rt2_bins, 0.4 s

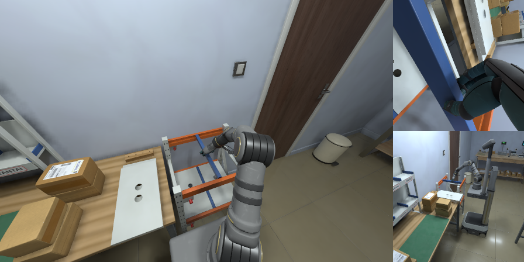R 511 -105 95, 43 -7 -90, -2 100 -8, 15, tips 13 24 104, 18 51 105, 3 52 106. Base. Camera 21 130 711, 73 -25 -63, -33 -94 0

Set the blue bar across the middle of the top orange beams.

0 128 127 124 135 129 128 255 128 121 130 128 133 129 128 129 128 128 128 128
